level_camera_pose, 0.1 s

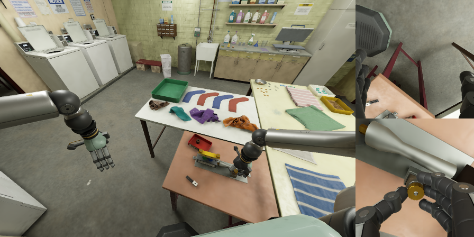R 352 722 304, 0 100 -1, 98 0 19, 20, tips 0 -18 145, 23 12 145, 0 20 147, -23 12 145. L -351 523 308, 0 100 1, -41 -1 91, 126, tips 0 76 145, 23 -74 147, 0 -74 147, -23 -74 147. Base. Camera 1656, 0 69 73, 100 0 0
R588681326500600499598500519020t500500500i500500500m500500500r500500500 L412631327500600501459499591126t500500500i500500500m500500500r500500500 B500500500

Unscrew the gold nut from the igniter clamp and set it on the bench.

R588680326500600500589500545005t500508497m500491497
